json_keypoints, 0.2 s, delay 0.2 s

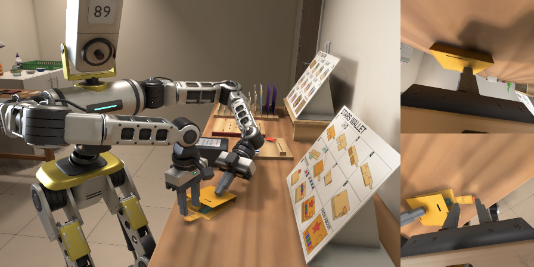R 445 34 49, -1 9 -100, 9 -99 -9, 36. L 436 161 39, 8 -82 -56, 100 9 1, 0. Base. Camera 990 -481 505, -67 67 -32, 71 71 1
{"right": {"points": [446.1, 22.6, 168.3, 443.0, 61.3, 51.3, 447.9, 5.7, 46.2]}, "left": {"points": [426.0, 259.7, 106.5, 445.7, 162.1, 38.8, 425.8, 160.2, 38.7]}, "base": [0.0, 0.0, 0.000]}

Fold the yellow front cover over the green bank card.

{"right": {"points": [446.6, 22.7, 168.0, 443.5, 61.4, 51.0, 448.3, 5.8, 45.9]}, "left": {"points": [425.7, 259.1, 102.2, 444.8, 162.1, 33.5, 424.9, 160.2, 33.5]}}
